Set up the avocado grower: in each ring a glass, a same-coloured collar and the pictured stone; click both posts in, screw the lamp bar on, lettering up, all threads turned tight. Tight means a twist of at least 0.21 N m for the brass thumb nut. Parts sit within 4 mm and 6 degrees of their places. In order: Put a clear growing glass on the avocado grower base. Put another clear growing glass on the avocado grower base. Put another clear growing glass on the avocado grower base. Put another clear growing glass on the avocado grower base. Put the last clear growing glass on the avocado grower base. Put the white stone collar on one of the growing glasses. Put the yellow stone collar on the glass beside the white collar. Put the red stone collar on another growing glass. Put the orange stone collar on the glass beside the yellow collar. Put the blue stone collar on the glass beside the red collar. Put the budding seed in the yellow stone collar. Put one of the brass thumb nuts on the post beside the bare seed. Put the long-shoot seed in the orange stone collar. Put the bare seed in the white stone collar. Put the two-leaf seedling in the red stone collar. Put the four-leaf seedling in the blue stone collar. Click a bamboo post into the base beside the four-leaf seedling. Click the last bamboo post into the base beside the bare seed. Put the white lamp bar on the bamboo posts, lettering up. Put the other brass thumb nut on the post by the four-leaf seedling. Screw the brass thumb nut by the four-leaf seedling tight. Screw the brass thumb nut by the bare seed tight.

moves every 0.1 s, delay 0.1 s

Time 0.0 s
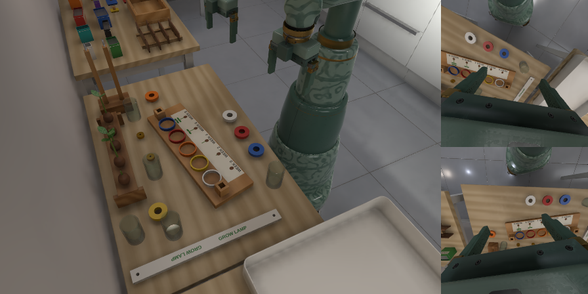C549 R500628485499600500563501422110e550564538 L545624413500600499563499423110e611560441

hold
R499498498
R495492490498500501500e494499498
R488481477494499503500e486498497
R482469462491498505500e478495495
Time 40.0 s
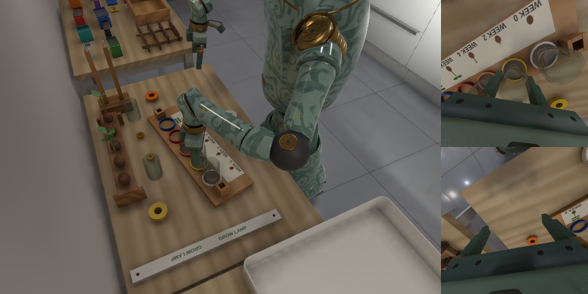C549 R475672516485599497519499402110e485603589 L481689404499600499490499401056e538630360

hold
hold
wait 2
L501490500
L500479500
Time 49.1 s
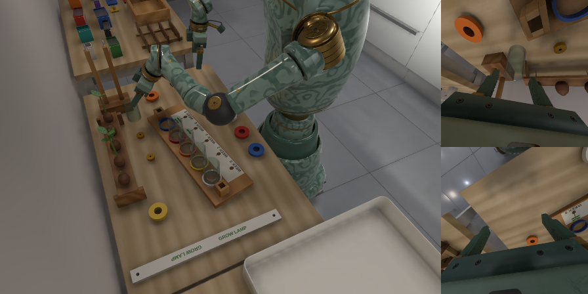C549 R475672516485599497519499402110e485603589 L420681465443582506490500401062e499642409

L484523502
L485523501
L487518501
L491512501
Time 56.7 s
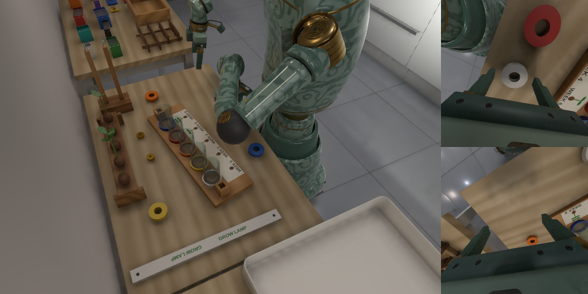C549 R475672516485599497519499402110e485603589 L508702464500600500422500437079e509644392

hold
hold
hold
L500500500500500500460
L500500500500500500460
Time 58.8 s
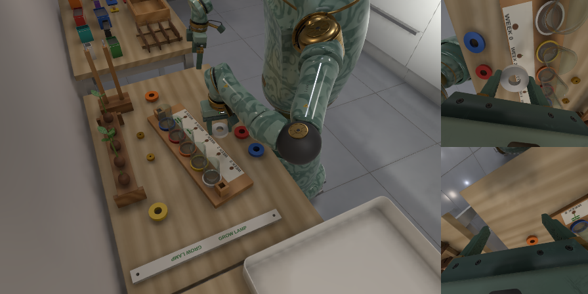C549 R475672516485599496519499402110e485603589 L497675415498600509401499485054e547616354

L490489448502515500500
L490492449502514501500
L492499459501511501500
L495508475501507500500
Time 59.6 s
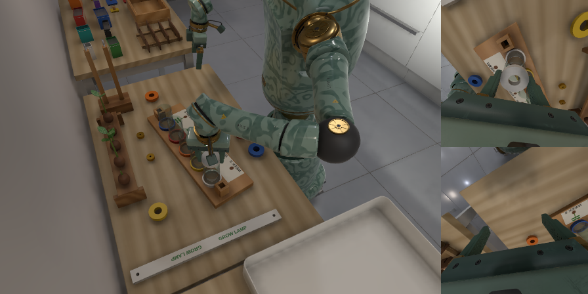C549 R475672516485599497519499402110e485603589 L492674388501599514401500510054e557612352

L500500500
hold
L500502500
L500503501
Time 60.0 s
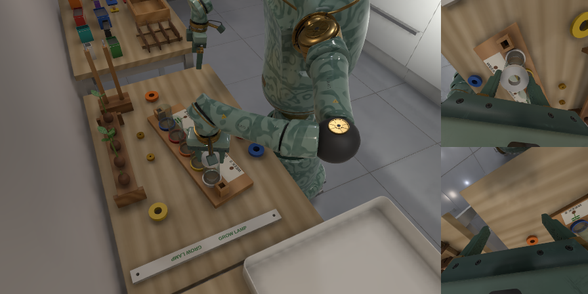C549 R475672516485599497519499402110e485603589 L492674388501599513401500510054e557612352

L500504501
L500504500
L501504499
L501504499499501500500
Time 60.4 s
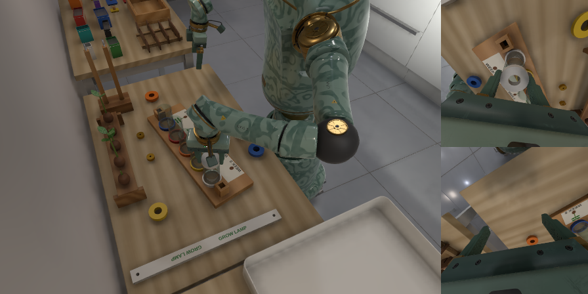C549 R475672516485599497519499402110e485603589 L492676388501599514401500510054e556613352

L501503499496500500500
L500503500492500501500
L500502501491500502500
L500502501491500501500
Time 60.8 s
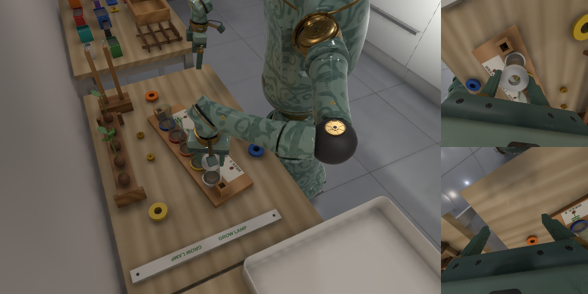C549 R475672516485599497519499402110e485603589 L492678388500600506401500510054e555614352

L501501501494500501500
L500501500498500500512
hold
L501500500500500500500
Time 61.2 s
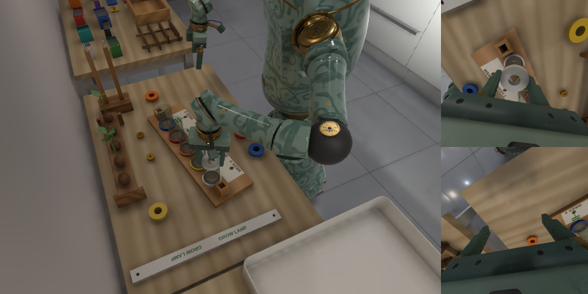C549 R475672516485599497519499402110e485603589 L492678388500600500401500510066e554614352

hold
hold
hold
L500491500
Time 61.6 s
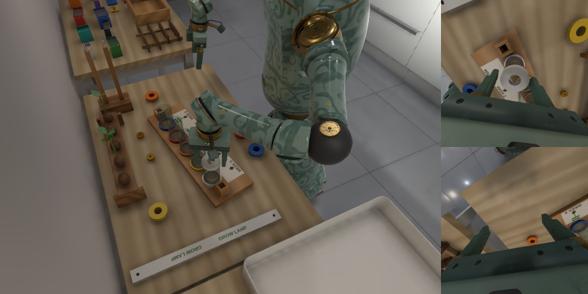C549 R475672516485599497519499402110e485603589 L492678388499600499401499510066e554614352

L498483499500500500514
L490479493
L479482486
L468494479
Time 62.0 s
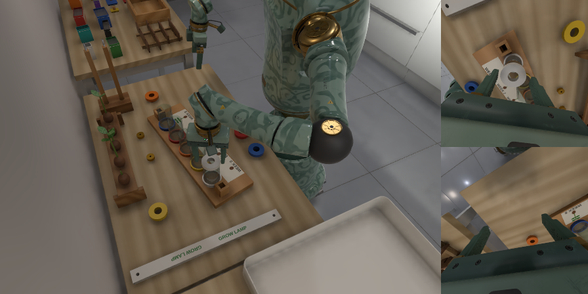C549 R475672516485599497519499402110e485603589 L487671385499600499401499510066e552613352

L461507474
L458517471
L458520471
L460522472
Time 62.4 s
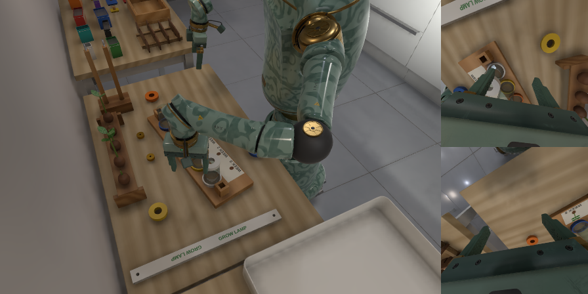C549 R475672516485599497519499402110e485603589 L473675376500600500401500510080e540618356

L460523473
L462524474
L466523476
L477521484
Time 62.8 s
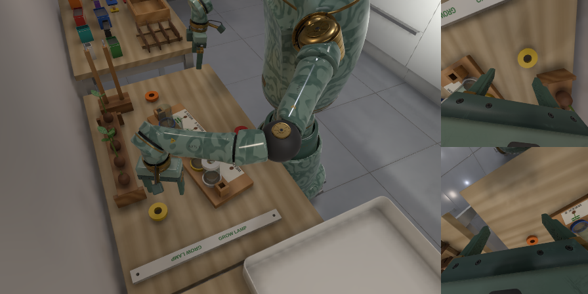C549 R475672516485599497519499402110e485603589 L457685365501600501401501510080e527625364

L488518492
L496511497
hold
hold
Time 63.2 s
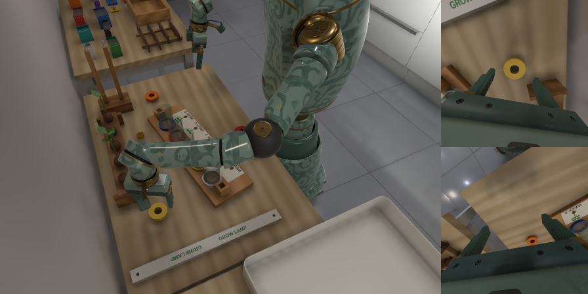C549 R475672516485599497519499402110e485603589 L452691361500600500401500510080e523627367

L501500500
L501501500
L501508500
L500516500
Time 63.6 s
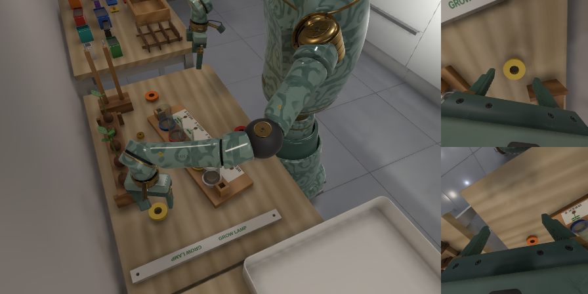C549 R475672516485599497519499402110e485603589 L452691361500600500401500510080e523628367

L500523500
L501525500
L501519500
L501512500
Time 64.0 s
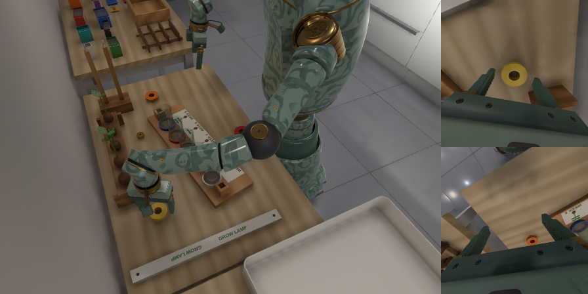C549 R475672516485599497519499402110e485603589 L452701361500600500401500510080e522632370

hold
L500501500
hold
L500499500500500500460
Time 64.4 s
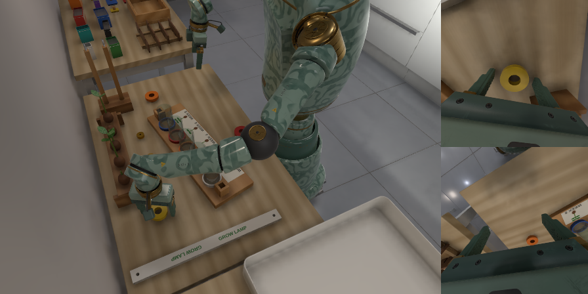C549 R475672516485599497519499402110e485603589 L452703361500600500401500510080e522632370

L500499501500500500460
L500499501500500500460
L501499500500500500490
L501498500500500500490
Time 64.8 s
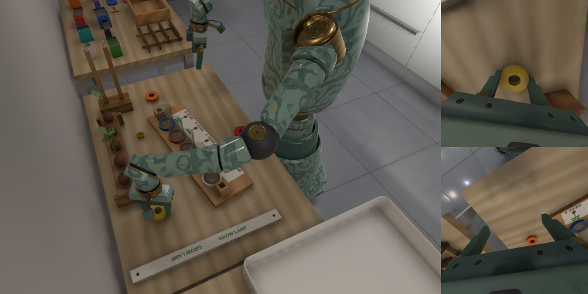C549 R475672516485599497519499402110e485603589 L452703361500600500401500510054e522632370

L501491501500500500490
L503481504500501500500
L510472514502503500500
L518467525503505500500e520483481
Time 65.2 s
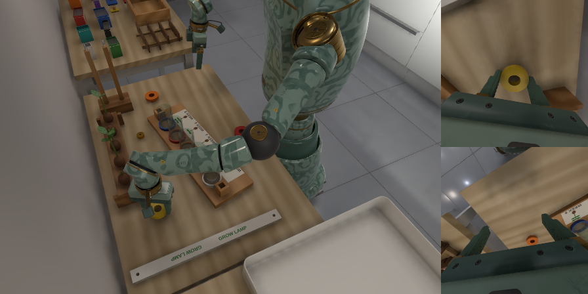C549 R475672516485599497519499402110e485603589 L453698362500600500401500511054e525630367

L524466534504507499500
L527467539504507498500
L528469540505507498500
L529470540505508498500
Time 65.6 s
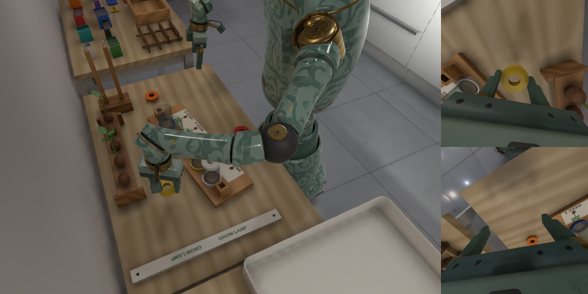C549 R475672516486599497519499402110e485603589 L462684377500600504402499520054e534623360

L529472542505508498500
L530474543505507498500
L530480543504507498500
L528487540504506498500
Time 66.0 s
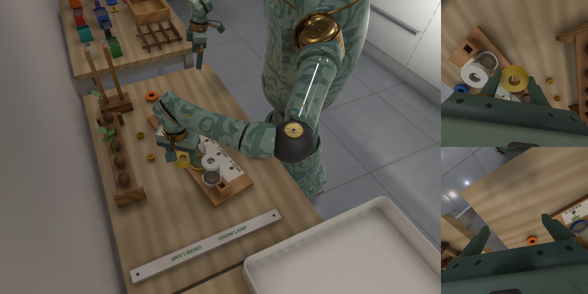C549 R475672516486599497519499402110e485603589 L474673394502600510405499531054e538619357

L520499528503504498500
L510509515502502499500
L504510506
hold
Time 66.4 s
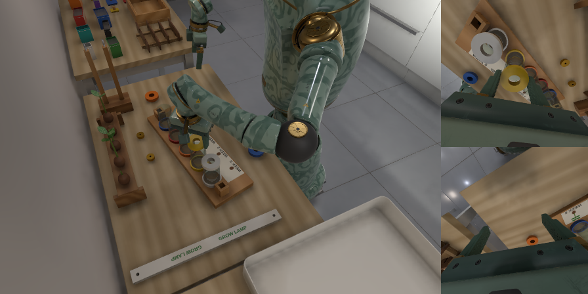C549 R475672516485599497519499402110e485603589 L481674404504599513407500535054e539620357

hold
hold
L500500500
L500502500
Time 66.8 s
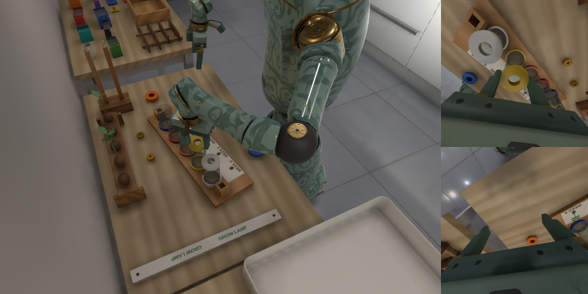C549 R475672516485599497519499402110e485603589 L481674404504599513407499536054e539620357

L500504500
L500504500
L500504499
L500503499
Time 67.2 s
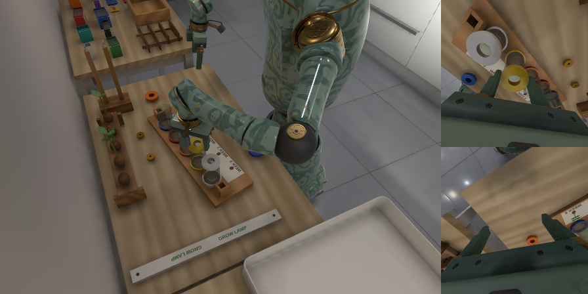C549 R475672516485599497519499402110e485603589 L481676404504599513407500536054e539620357

L500503499498500501500
L500502500494500502500
L500503501492500503500
L500502501491500504500
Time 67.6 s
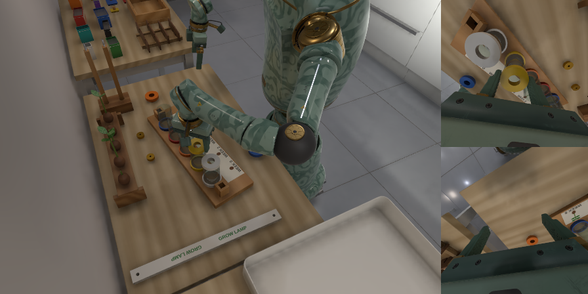C549 R475672516485599497519499402110e485603589 L481677404502600506407500536054e538621358

L501502500493500503500
L501501500496500501500
L501501500499500500512
L500500500
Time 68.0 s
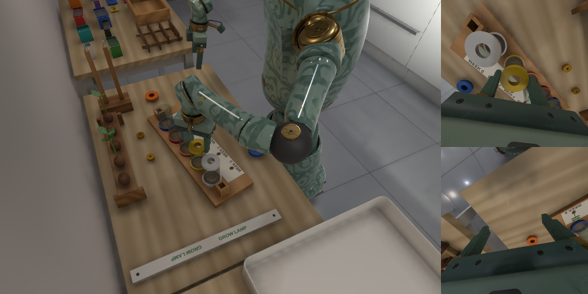C549 R475672516485599497519499402110e485603589 L481678404499600500406500535066e537621358

hold
hold
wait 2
L500491500
L502483501500500500514
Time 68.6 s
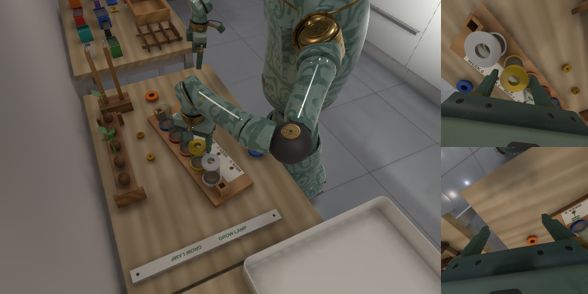C549 R475672516485599497519499402110e485603589 L481677404499600500406500535066e537621358

L511479509504500499500
L521483518508500497500
L530496526513500495500
L535511531516500493500
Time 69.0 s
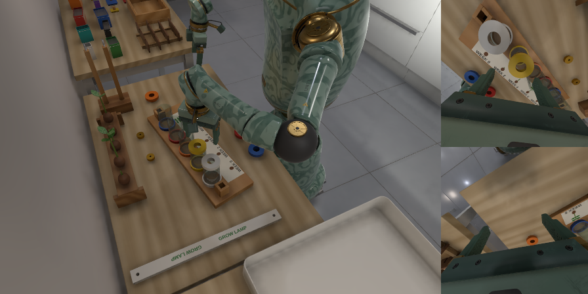C549 R475672516485599497519499402110e485603589 L488671410503599510406499535080e540618356

L537520532517500493500
L537523533518500493500
L536525532518500493500
L536526531518501493500
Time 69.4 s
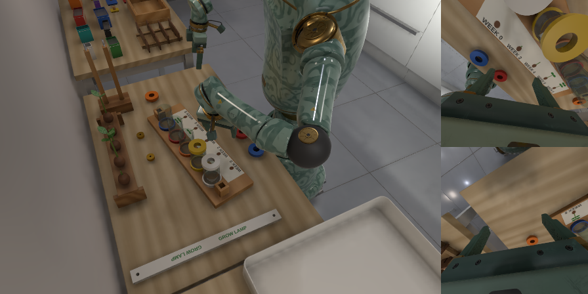C549 R475672516485599497519499402110e485603589 L503681423513593534407500536080e547622355

L534526529517500494500
L530524527515500494500
L521520521510500496500
L512515514505500498500
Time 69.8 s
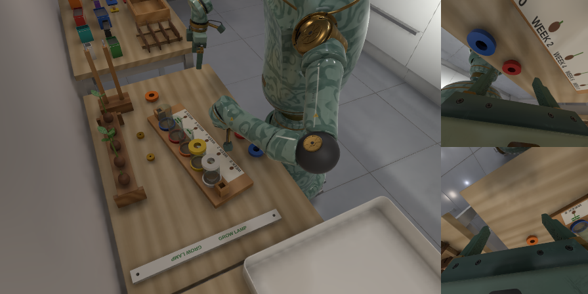C549 R475672516485599497519499402110e485603589 L515691434520583552407500536080e552627355

L506509507
hold
hold
hold
L502506505
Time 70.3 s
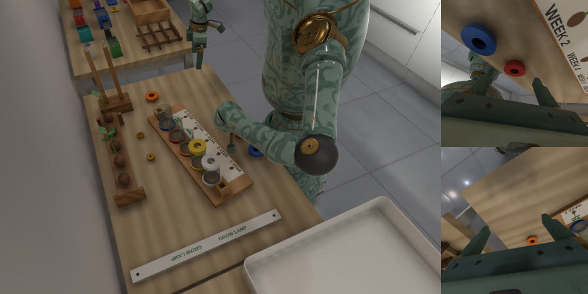C549 R475672516485599497519499402110e485603589 L516693436521582553407500536080e552628355

L503514510
L505519513
L505520514e493513506
L505516511
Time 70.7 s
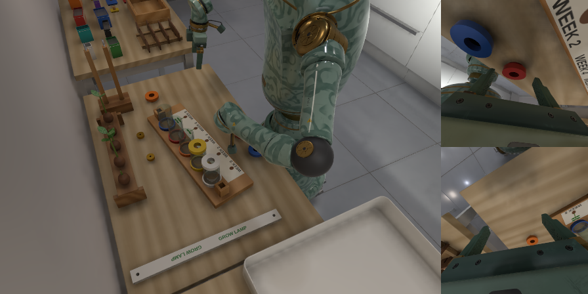C549 R475672516485599497519499402110e485603589 L518699440521582553407500536080e549634358

L503509506
hold
L500501500
L500500500
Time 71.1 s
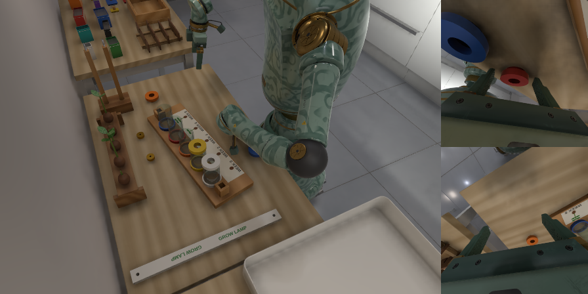C549 R475672516485599497519499402110e485603589 L519703443521582553407500536080e549635359

L500500500500500500460
L501499500500500500460
L500499500500500500460
L500499500500500500490
